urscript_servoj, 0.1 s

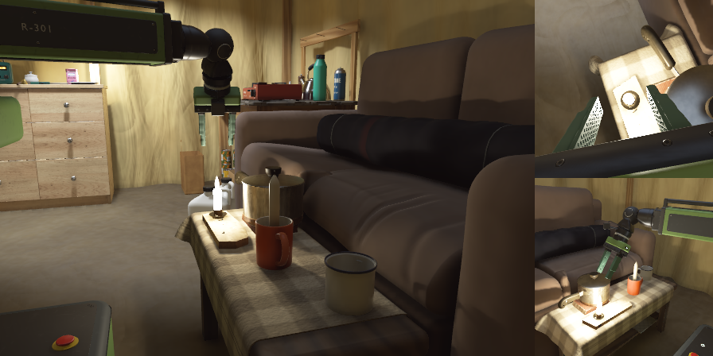R joints -19 7 27 -77 -66, 566 294 242, 7 48 -87, 99 -13 0, 60. Torso joints 365. Camera 369 -776 359, 29 94 -20, 95 -30 0
servoj([-0.3293, 0.007, 0.4635, -1.3500, -1.1606])
rq_move(116)
set_torso([0.365])

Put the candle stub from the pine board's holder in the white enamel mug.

set_torso([0.337])
